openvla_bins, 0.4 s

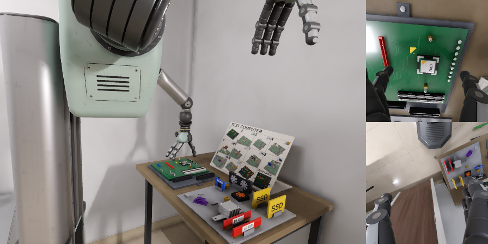R 208 -163 448, -5 98 17, -20 -18 96, 126, tips 0 -75 145, 23 74 147, 0 74 147, -23 74 147. L 8 200 1277, -3 99 13, 85 -5 53, 124, tips 0 72 146, 23 -102 129, 0 -70 147, -23 -102 130. Base. Camera 482, 5 -98 -18

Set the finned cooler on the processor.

128 128 128 128 128 128 255 128 128 128 128 128 128 128 128 128 128 128 128 146 122 75 128 128 128 193 128 119 127 128 128 128 128 139 127 128 128 128 128 128 128
